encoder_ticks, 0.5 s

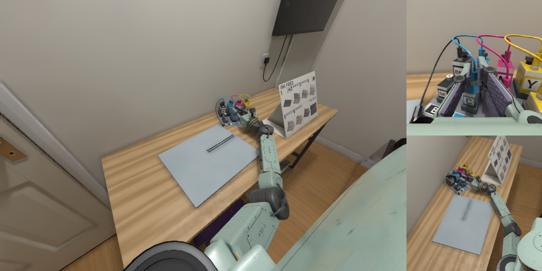R joints 87 63 -58 52 -44 40 -84, 760 -613 84, 100 -7 3, -7 -100 1, 11. Torso joints 590. Base. Head -32 41. Camera 227 -43 527, 64 -39 -66, -52 -85 0
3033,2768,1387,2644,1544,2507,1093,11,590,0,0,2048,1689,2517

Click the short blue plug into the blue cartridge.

3033,2769,1382,2644,1540,2506,1098,7,589,0,0,2048,1689,2517
